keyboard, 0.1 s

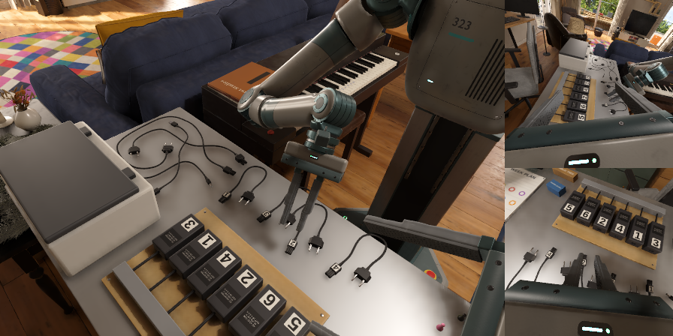R 111 570 431, -28 81 -52, -88 0 47, 27. L 127 338 181, -62 47 63, 53 -34 78, 128. Camera 647, 3 69 72, 100 -4 0

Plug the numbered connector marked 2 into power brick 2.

R> d1 f1
